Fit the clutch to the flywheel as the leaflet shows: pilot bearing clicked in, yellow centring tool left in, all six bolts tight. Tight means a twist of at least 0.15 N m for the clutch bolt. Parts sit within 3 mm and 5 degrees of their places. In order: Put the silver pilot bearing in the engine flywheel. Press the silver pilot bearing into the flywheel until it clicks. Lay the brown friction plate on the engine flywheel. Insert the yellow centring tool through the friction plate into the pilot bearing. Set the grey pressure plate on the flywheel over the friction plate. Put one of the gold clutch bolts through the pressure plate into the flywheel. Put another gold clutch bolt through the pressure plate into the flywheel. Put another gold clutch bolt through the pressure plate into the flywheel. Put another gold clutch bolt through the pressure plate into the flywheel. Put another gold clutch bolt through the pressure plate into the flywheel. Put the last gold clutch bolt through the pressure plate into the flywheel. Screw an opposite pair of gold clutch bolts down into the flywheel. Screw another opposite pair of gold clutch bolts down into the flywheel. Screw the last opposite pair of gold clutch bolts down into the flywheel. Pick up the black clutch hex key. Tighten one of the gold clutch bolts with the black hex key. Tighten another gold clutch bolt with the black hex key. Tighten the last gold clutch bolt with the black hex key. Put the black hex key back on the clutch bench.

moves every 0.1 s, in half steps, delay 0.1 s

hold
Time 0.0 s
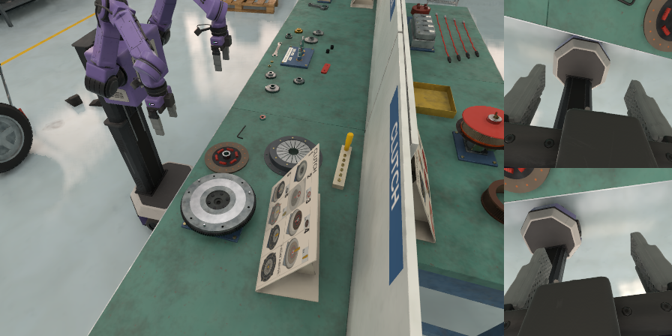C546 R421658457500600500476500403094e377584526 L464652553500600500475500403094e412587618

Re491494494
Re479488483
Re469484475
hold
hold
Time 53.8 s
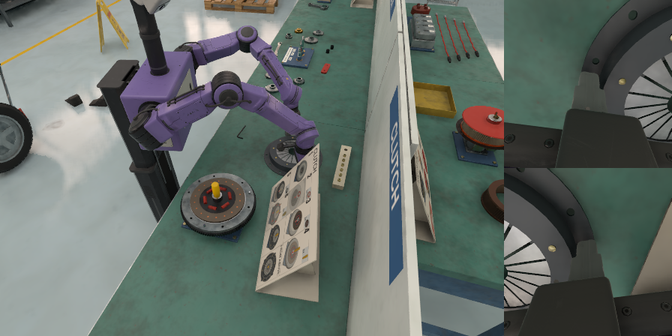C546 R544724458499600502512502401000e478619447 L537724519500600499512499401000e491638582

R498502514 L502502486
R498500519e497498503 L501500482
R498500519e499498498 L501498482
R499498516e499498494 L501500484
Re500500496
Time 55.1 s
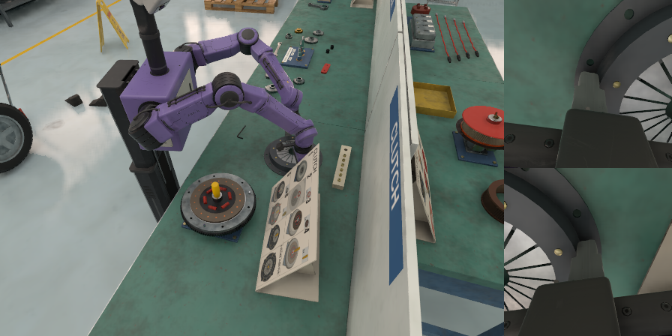C546 R543726459500600499512499401000e478620448 L537726517500600502513502401000e492638579

R497480523 L501480478
R497466523 L503466477
R498450525 L500450476
R496436524 L498434477
R492434526 L494428477e492478512
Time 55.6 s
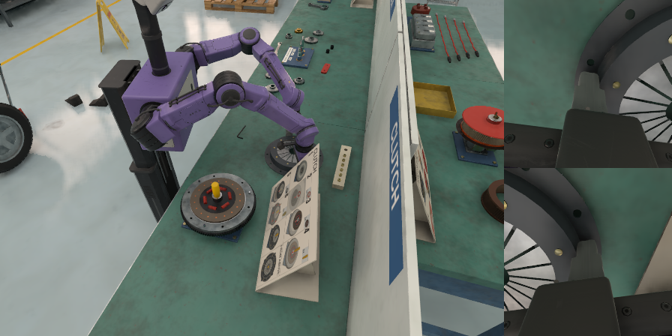C546 R544724459499600498512498401000e477618449 L538724516499600503513504401000e492637578

R492438526 L494432477
R496450524 L494444477
R498462525 L497456475
R497470523 L497466475
hold
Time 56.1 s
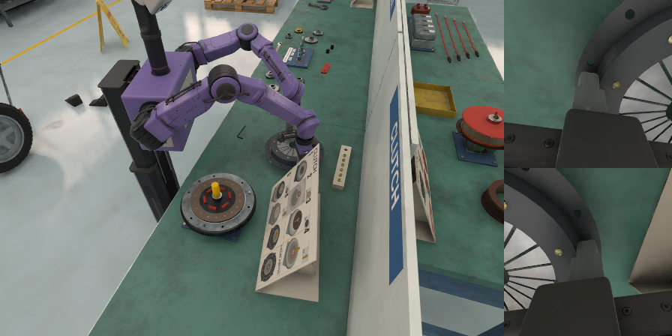C546 R544715459499600497512497401000e475613448 L538716517499600504513504401000e491633579

R494480525 L494474477
hold
hold
hold
R489480529510502498500 L494474483489502496500
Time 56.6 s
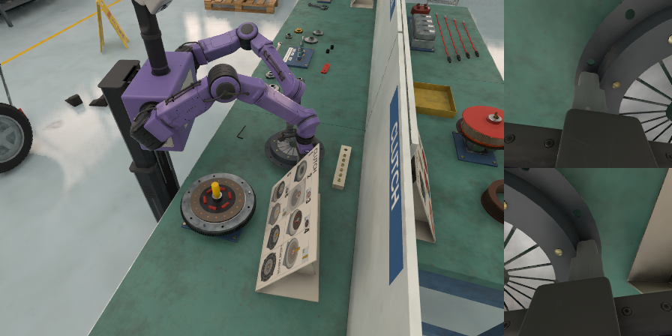C546 R544715459499600497512497401000e475613448 L538715517499600504513504401000e491633579

R482474537510504498500 L489468490489504496500
R470462549510508498500 L484458503489508496500
R457452559508510498500e473458504 L478448514488512499500
R447444571508514498500e466450502 L475438527488514499500
R441438578510516498500e462446498 L470434536490516498500
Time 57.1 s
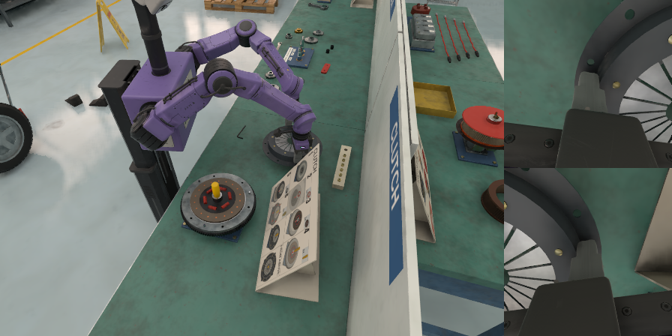C546 R540711463499600497508497400000e472609450 L536712521499600503508503400000e490631583

R437434584510518498500e457444498 L467430539490518498500
R436434582510518498500e456446496 L467430539490520498500
R439438578510518498500e460454494 L470434536490518498500
R447442571510516498500e463460497 L471440529491516500500
R459452559510512498500e471472494 L477450517491512500500
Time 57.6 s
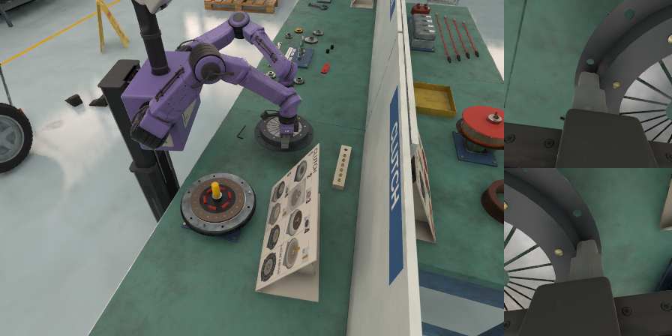C546 R526701476499600497494497400000e462598452 L530701534500600503494503400000e481627598

R472460546510508498500e481480491 L483460506
R485472535 L486470493491504500500
hold
L492478482
hold
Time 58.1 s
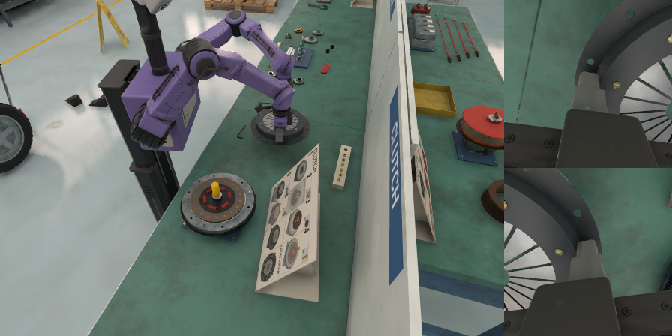C546 R523698480499600497491497400000e460595452 L529699537500600503491503400000e479626601

hold
R492476526510502498500 L489474485490502498500
R486470533510504498500 L485470491491504500500
R473462546510508498500e481480493 L482460504491508500500
R462452557509512496500e475476489 L476452515491512500500
R451442571509516496500e471472485 L470442527491516500500
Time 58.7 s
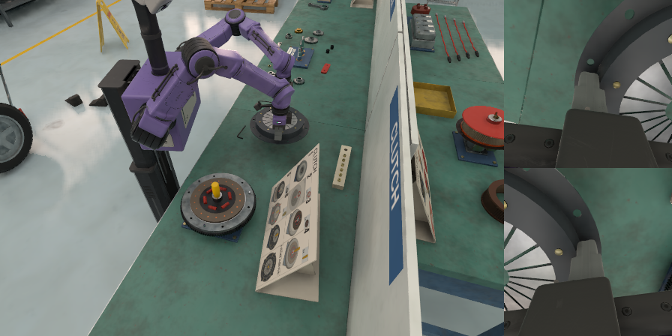C546 R521697481498600497489497401000e459594452 L528697538499600503489503401000e477626602

R444436579509518496500e466470487 L467436533489518501500
R441432582509518496500e466472487 L464434536491518500500
R439432583509518496500e469474486 L464434536491518500500
R444436579509518496500e475480483 L465438534491518500500
R451442571511516495500e481484482 L468444526491516500500
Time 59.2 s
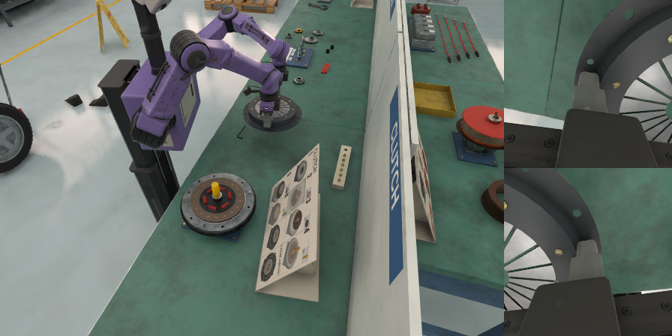C546 R510688493499600496477496403000e452589451 L523688549500600503477503403000e469625611

R463452559512512497500e488490483 L474452514491512500500
R477460546512508497500e493492485 L478462506491508500500
R486470533e497496488 L484470494
R496474524e499496489
Re499498489 L490480483492502502500
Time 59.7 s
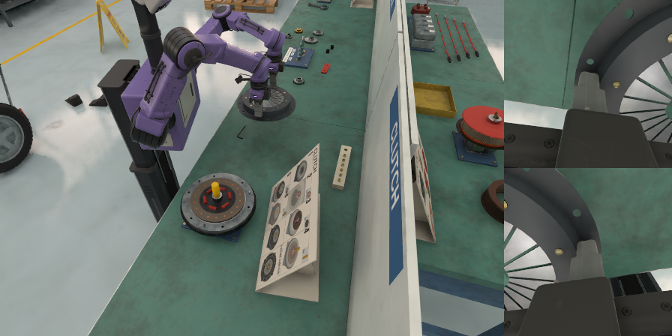C546 R502682501499600497470496405000e450587450 L520682556500600502470502405000e463626616

L489482481
R501480517509502496500
hold
hold
hold
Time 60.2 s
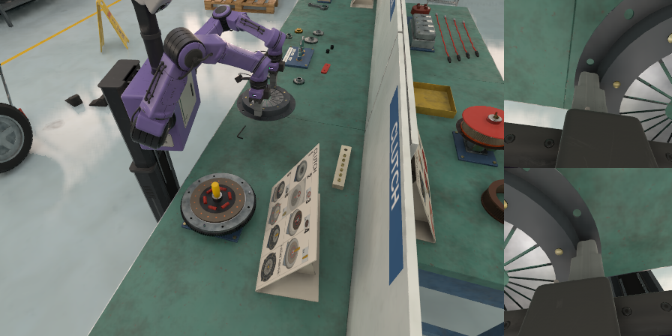C546 R502682502498600497469496405000e450588450 L520682556500600502469502405000e463627616

B500500498
B500500491
B500500479
B499500467
B499500457
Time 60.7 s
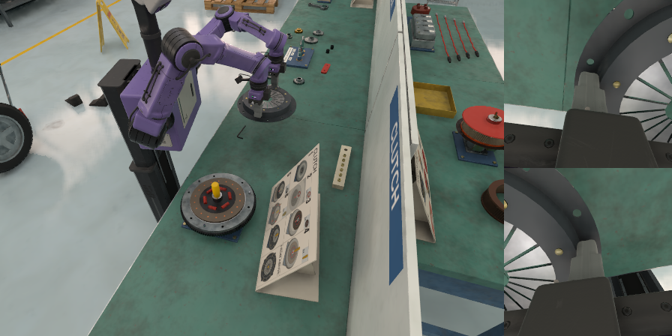C546 R501682498498600496465496406000e449588449 L522682552500600502465502406000e466627615

R501480511 L487480475 B499500448
B499500440
B499500433
R505480514 L486482480 B499500428
B499500423
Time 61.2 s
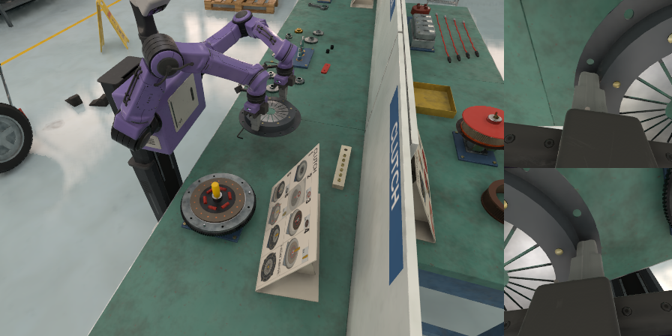C546 R498682476497600497446496416000e437587440 L530682524500600502446502416000e487626599

B499500420
B499500419
B499500420
B499500422
B499500426
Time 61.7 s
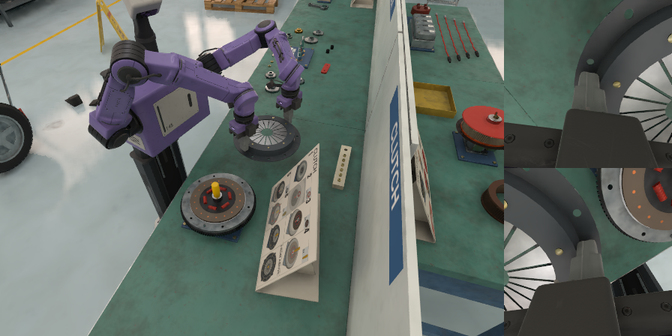C546 R486682448497600498424496435000e417587432 L531682485501600502424502435000e512626569

B499500431
B499500437
B499500445
B499500454
L479482498 B499500463
